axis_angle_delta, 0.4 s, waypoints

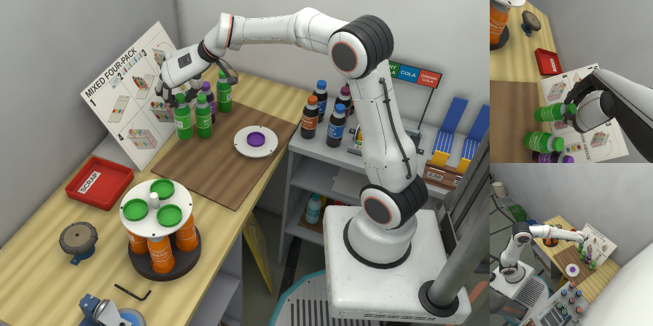R 614 -401 219, 14 -31 -94, 95 32 3, 21, tips 22 46 176, 34 87 178, 8 90 178, -14 61 79, -31 59 72. Camera 360 670 1125, 4 -67 -74, -100 -6 0

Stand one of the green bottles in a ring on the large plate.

position: 0.8 5.9 7.9; rotation: 0.00 -0.01 1.00 4.2; gripper: 0.6; thumb: 0.2 2.4 -0.8; index: -0.2 -1.3 -0.4; middle: 0.0 -1.3 -0.5; ring: 0.0 0.1 0.0; little: 0.1 0.0 0.0
